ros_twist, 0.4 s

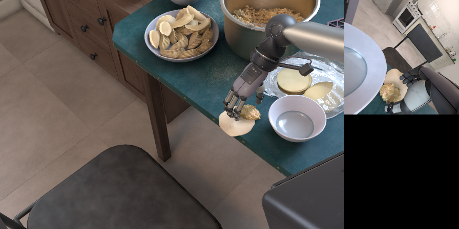R 461 -306 746, 0 -1 -100, 12 99 -1, 60, tips 13 3 105, 17 76 105, 3 76 105, -10 76 102. Camera 99 190 1519, 49 -37 -79, -68 -73 -8

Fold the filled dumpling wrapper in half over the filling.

twist: {linear: {x: 0.000, y: 0.000, z: -0.030}, angular: {x: 0.00, y: 0.00, z: 0.00}}
gripper: {position: 0.062}
thumb: {thumb_x: 0.000, thumb_y: 0.000, thumb_z: 0.000}
index: {index_x: 0.000, index_y: 0.000, index_z: 0.000}
middle: {middle_x: 0.000, middle_y: 0.000, middle_z: 0.000}
ring: {ring_x: 0.000, ring_y: 0.000, ring_z: 0.000}
